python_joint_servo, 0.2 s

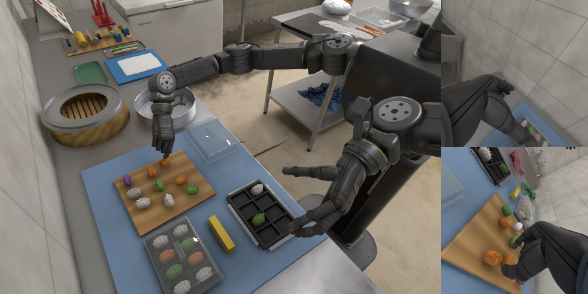R joints 63 59 -58 69 108 -65 -86, 603 -367 88, 36 -4 -93, 20 98 3, 20, tips 13 17 104, 13 62 105, 5 37 62, -8 34 56, -18 33 50. L joints 134 32 -120 125 -128 69 3, 545 58 315, 65 -59 -48, -61 -78 14, 81, tips 13 10 103, 18 -89 104, 3 -90 105, -11 -90 102, -24 -88 86. Torso joints 707. Camera 772 182 671, -40 -57 -72, -82 57 0
right.servo_j([1.103, 1.026, -1.015, 1.209, 1.893, -1.133, -1.505])
right.gripper.move(0.020)
right.move_thumb(0.013, 0.017, 0.104)
right.move_index(0.013, 0.062, 0.105)
right.move_middle(0.005, 0.037, 0.062)
right.move_ring(-0.008, 0.034, 0.056)
right.move_little(-0.018, 0.033, 0.050)
left.servo_j([2.346, 0.562, -2.100, 2.182, -2.230, 1.203, 0.053])
left.gripper.move(0.081)
left.move_thumb(0.013, 0.010, 0.103)
left.move_index(0.018, -0.089, 0.104)
left.move_middle(0.003, -0.090, 0.105)
left.move_ring(-0.011, -0.090, 0.102)
left.move_little(-0.024, -0.088, 0.086)
torso.move(0.707)

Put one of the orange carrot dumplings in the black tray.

right.servo_j([1.075, 1.015, -1.021, 1.194, 1.899, -1.105, -1.532])
right.gripper.move(0.022)
right.move_thumb(0.013, 0.015, 0.104)
right.move_index(0.013, 0.064, 0.105)
right.move_little(-0.017, 0.033, 0.050)
